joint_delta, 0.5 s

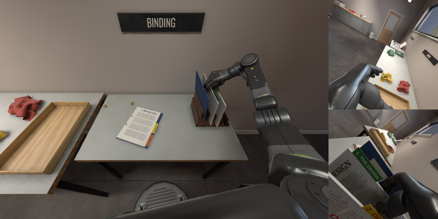R joints 58 42 -19 53 -92 95 86, 563 -388 1045, 30 13 -94, 6 99 15, 20, tips 15 29 124, 24 64 125, 6 64 125, -10 40 66, -21 39 59. L joints 52 130 -1 140 -97 100 -24, 236 466 1393, 84 28 -47, 34 -94 6, 96, tips 15 12 123, 21 -106 124, 4 -106 125, -13 -107 122, -28 -104 102. Torso joints 375. Base. Head -10 48. Camera 68 -14 1465, 66 -12 -74, -17 -98 0

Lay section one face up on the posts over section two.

R494515460589435473576483t500509500i500493500m500490500r500500500l501500499 B500500500
